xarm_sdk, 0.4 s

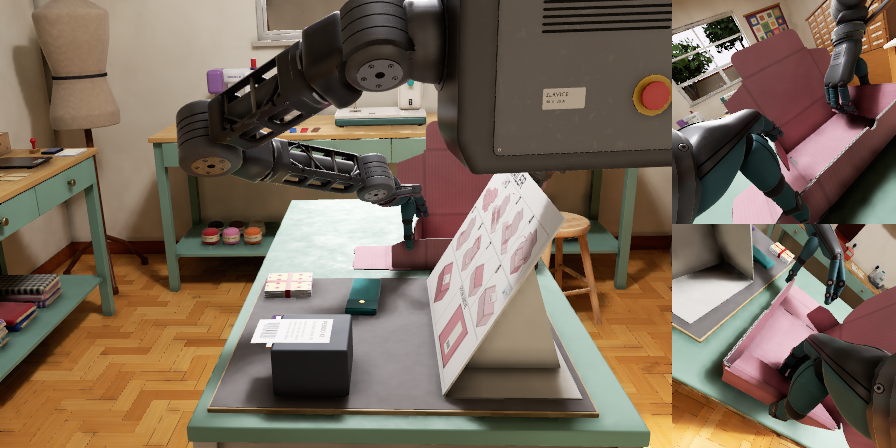R 523 -108 867, 0 -20 -98, 15 97 -20, 43, tips 15 16 125, 21 73 125, 4 75 124, -13 72 122. L 507 123 902, 23 -27 -94, -87 38 -32, 96, tips 15 13 123, 21 -106 124, 4 -106 125, -13 -107 121. Base. Camera -870 338 1362, 95 -3 -31, -4 -100 -3
right.set_servo_cartesian([522.9, -107.6, 866.8, -168.5, 1.6, 171.8])
right.set_gripper_position(377)
right.move_thumb(14.7, 16.2, 124.9)
right.move_index(21.3, 73.0, 125.3)
right.move_middle(4.0, 74.6, 123.8)
right.move_ring(-12.6, 71.5, 121.8)
left.set_servo_cartesian([507.3, 123.0, 902.0, -161.3, -8.4, -116.4])
left.set_gripper_position(850)
left.move_thumb(15.3, 13.2, 122.6)
left.move_index(21.1, -105.8, 124.2)
left.move_middle(4.0, -106.2, 125.0)
left.move_ring(-12.9, -106.9, 121.2)
base.move(0.0, 0.0, 0.0)

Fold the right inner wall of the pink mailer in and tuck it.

right.set_servo_cartesian([515.5, -115.7, 850.7, -166.3, 0.3, 171.5])
right.set_gripper_position(247)
right.move_thumb(15.3, 28.5, 123.5)
right.move_index(21.3, 69.0, 124.9)
right.move_middle(4.1, 71.0, 125.2)
right.move_ring(-12.4, 69.8, 121.6)
left.set_servo_cartesian([523.3, 120.2, 892.5, -161.2, -8.5, -116.4])
left.move_thumb(15.4, 11.6, 123.5)
left.move_index(21.0, -105.6, 124.4)
left.move_middle(4.0, -105.9, 125.0)
left.move_ring(-12.8, -107.1, 121.2)
